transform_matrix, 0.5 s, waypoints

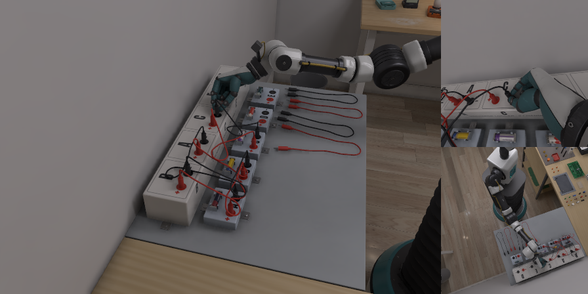R 740 -443 929, 55 49 -68, 65 -76 -2, 0, tips 14 39 123, 16 58 125, 7 43 73, -10 41 64, -22 39 58. Base. Camera 1049 501 1576, -24 -74 -63, -95 33 -2
matrix: 0.526 0.647 0.552 0.740 0.427 -0.762 0.487 -0.443 0.736 -0.020 -0.677 0.929; gripper: 0.000; thumb: 0.014 0.039 0.123; index: 0.016 0.058 0.125; middle: 0.007 0.043 0.073; ring: -0.010 0.041 0.064; little: -0.022 0.039 0.058
base: 0.000 0.000 0.000

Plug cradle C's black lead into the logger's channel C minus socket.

matrix: 0.527 0.645 0.553 0.741 0.425 -0.763 0.486 -0.441 0.736 -0.021 -0.677 0.928; gripper: 0.012; thumb: 0.015 0.028 0.125; index: 0.015 0.066 0.125; middle: 0.006 0.043 0.074; ring: -0.010 0.041 0.066; little: -0.021 0.039 0.060
